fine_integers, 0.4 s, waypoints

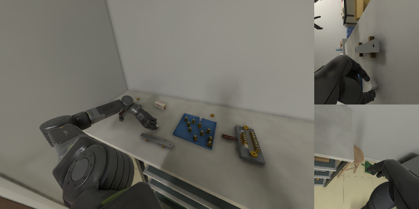R 319 -388 242, 0 0 -100, 100 0 0, 96, tips 15 -12 123, 21 106 124, 4 106 125, -13 107 122, -28 104 102. L 305 482 22, 68 -14 -72, 20 98 0, 11, tips 15 -28 124, 16 -65 125, 6 -43 74, -10 -40 66, -22 -39 60. Base. Head 56 32. Camera 81 74 504, 44 70 -57, 82 -57 -7
31859,-38768,24156,22189,22237,-2,9600,1495,-1204,12306,2111,10565,12424,395,10632,12532,-1254,10668,12163,-2815,10436,10223,30542,48165,2166,2384,23639,-972,1071,1514,-2835,12445,1558,-6479,12549,589,-4333,7414,-1014,-4030,6563,-2172,-3922,5951,0,0,0,9687,5613

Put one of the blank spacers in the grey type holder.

31872,-38764,24151,22183,22232,-3,9600,1492,-1200,12307,2112,10562,12425,393,10631,12533,-1256,10666,12164,-2816,10434,10224,30583,48214,1374,2382,23643,-970,1076,1514,-2829,12470,1552,-6474,12587,582,-4321,7411,-1016,-4031,6566,-2148,-3923,5963,-1,2,-1,9685,5613
